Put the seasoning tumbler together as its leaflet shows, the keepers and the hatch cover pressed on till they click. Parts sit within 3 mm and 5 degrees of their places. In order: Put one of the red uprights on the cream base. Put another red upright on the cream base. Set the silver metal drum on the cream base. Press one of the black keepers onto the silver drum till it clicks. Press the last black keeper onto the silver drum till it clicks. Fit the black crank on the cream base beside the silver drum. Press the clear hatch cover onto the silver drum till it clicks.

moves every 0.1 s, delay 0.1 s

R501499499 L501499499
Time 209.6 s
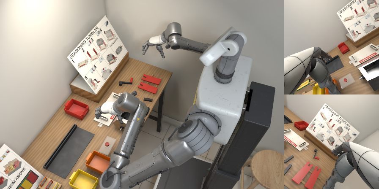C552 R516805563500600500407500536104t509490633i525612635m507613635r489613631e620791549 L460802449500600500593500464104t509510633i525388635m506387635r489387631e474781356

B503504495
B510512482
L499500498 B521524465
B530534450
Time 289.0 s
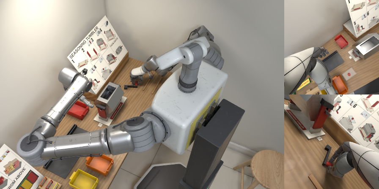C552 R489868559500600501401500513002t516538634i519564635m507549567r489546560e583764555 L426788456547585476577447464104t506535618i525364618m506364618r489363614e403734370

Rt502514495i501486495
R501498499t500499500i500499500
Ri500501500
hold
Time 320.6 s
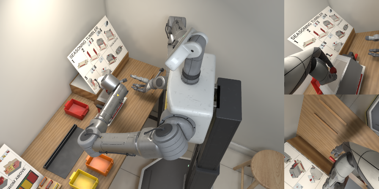C552 R485838539408501540504600508100t509493634i526609635m506609635r489544571e548760576 L449823509501600502550502414008t516467634i517433636m507452568r489454560e447771397

L501506498t506457478i509542476m500499500
L501508498t506457478
L501509498t505458479i509543476m500500499r500500499
L500510499t505459479
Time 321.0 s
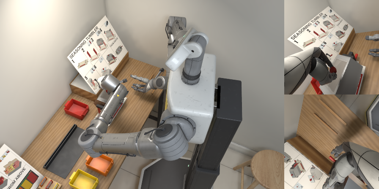C552 R486838539408501540504600508100t509493634i526609635m506609635r489544571e548760576 L449823508500600503550502413007t516465633i517433635m507451568r489454561e448772397

Lt505459479i509544475
Lt505459479
Lt505459479
Lt505459479
Lt505459479
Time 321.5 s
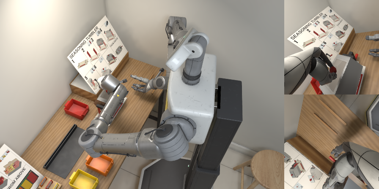C552 R485838539408501540504600508100t509493634i526609635m506609635r489544571e548760576 L449823509500600503550502413007t516465633i517433635m507452568r489454560e448772397

Lt505459479
L501509498t505459479
L501505498t505459479
L501502498t505459479
L501499498t505459479
L501497498t505459479
L501496498t505459479
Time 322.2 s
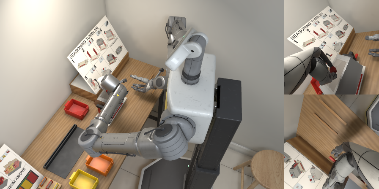C552 R485838539408501540504600507100t509493634i526609635m506609635r489544571e548760576 L449823509501600502550502414007t516465633i517433636m507452568r489454560e447772397

Lt505459479
Lt505459479
Lt505459479
L501498499t503468486i506535483
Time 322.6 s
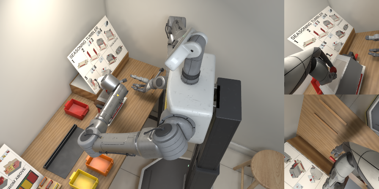C552 R485838539408501540504600507100t509493634i526609635m506609635r489544571e549760576 L449823508501600502550502414007t516465633i517433636m507452568r489454560e447772397

L501499499t501489497i502513497
L501500499t500501500i500499500
Le499497502
Li499499499
